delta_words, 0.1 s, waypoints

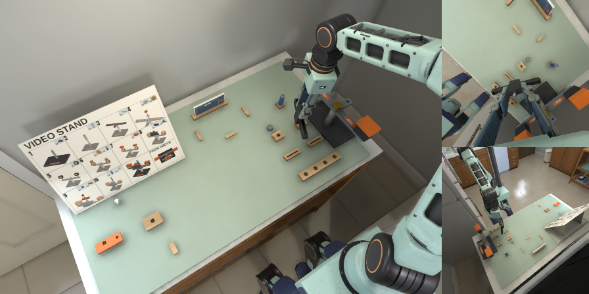R 252 728 525, -1 100 -1, -7 1 100, 31. Base. Camera 987, 0 88 47, 100 0 0

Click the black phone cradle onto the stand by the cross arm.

R right 77 up 4 away 45 ccw 10 close 31 B500500500
